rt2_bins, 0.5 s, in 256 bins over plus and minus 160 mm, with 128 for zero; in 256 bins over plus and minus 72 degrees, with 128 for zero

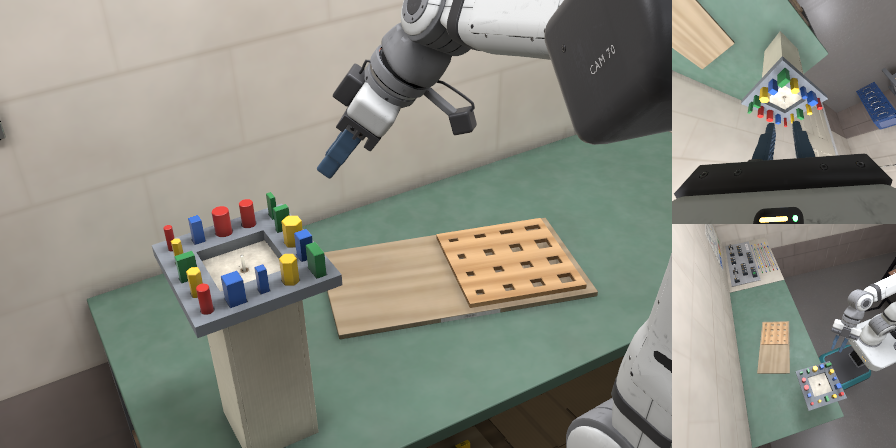R 479 74 1273, 44 38 -81, -66 76 0, 24. Camera -229 483 1738, 72 -41 -56, -54 -84 -7

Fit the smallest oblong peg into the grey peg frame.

1 128 128 128 128 128 128 199
